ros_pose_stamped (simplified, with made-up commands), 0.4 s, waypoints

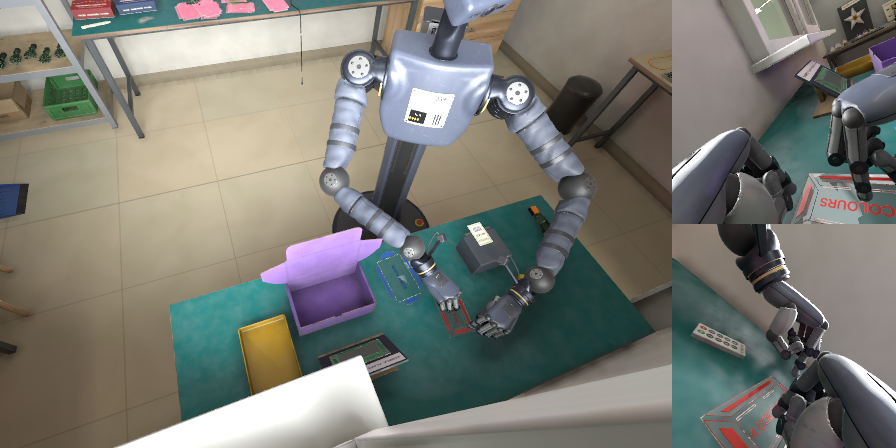R 587 180 801, 26 40 -88, 59 65 47, 0, tips 21 44 80, 17 48 125, 6 44 74, -10 41 66, -22 39 60. L 647 235 823, 23 -40 -89, -79 45 -41, 0, tips 22 -44 80, 18 -47 124, 6 -44 74, -10 -40 66, -22 -39 60. Base. Camera 1010 -158 1784, -54 -5 -84, -18 98 6
right_pose: {position: {x: 0.5873, y: 0.1803, z: 0.8011}, orientation: {x: 0.341, y: 0.908, z: 0.238, w: 0.053}}
right_gripper: {position: 0.0000}
right_thumb: {thumb_x: 0.0209, thumb_y: 0.0440, thumb_z: 0.0803}
right_index: {index_x: 0.0171, index_y: 0.0483, index_z: 0.1245}
right_middle: {middle_x: 0.0061, middle_y: 0.0437, middle_z: 0.0745}
right_ring: {ring_x: -0.0102, ring_y: 0.0407, ring_z: 0.0660}
right_little: {little_x: -0.0222, little_y: 0.0387, little_z: 0.0598}
left_pose: {position: {x: 0.6466, y: 0.2347, z: 0.8231}, orientation: {x: -0.468, y: 0.850, z: -0.240, w: 0.005}}
left_gripper: {position: 0.0000}
left_thumb: {thumb_x: 0.0215, thumb_y: -0.0437, thumb_z: 0.0805}
left_index: {index_x: 0.0176, index_y: -0.0472, index_z: 0.1244}
left_middle: {middle_x: 0.0058, middle_y: -0.0437, middle_z: 0.0744}
left_ring: {ring_x: -0.0099, ring_y: -0.0405, ring_z: 0.0662}
left_little: {little_x: -0.0221, little_y: -0.0387, little_z: 0.0598}
base: {forward: 0.0000, left: 0.0000, turn_left: 0.000}

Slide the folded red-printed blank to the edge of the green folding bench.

right_pose: {position: {x: 0.6173, y: 0.1966, z: 0.8011}, orientation: {x: 0.378, y: 0.881, z: 0.278, w: 0.063}}
right_thumb: {thumb_x: 0.0214, thumb_y: 0.0441, thumb_z: 0.0805}
right_index: {index_x: 0.0172, index_y: 0.0456, index_z: 0.1238}
right_middle: {middle_x: 0.0061, middle_y: 0.0435, middle_z: 0.0748}
right_ring: {ring_x: -0.0103, ring_y: 0.0407, ring_z: 0.0659}
right_little: {little_x: -0.0225, little_y: 0.0390, little_z: 0.0592}
left_pose: {position: {x: 0.6464, y: 0.2346, z: 0.8227}, orientation: {x: -0.468, y: 0.850, z: -0.240, w: 0.004}}
left_thumb: {thumb_x: 0.0215, thumb_y: -0.0439, thumb_z: 0.0806}
left_index: {index_x: 0.0175, index_y: -0.0481, index_z: 0.1250}
left_middle: {middle_x: 0.0058, middle_y: -0.0437, middle_z: 0.0743}
left_ring: {ring_x: -0.0099, ring_y: -0.0407, ring_z: 0.0666}
left_little: {little_x: -0.0225, little_y: -0.0390, little_z: 0.0592}
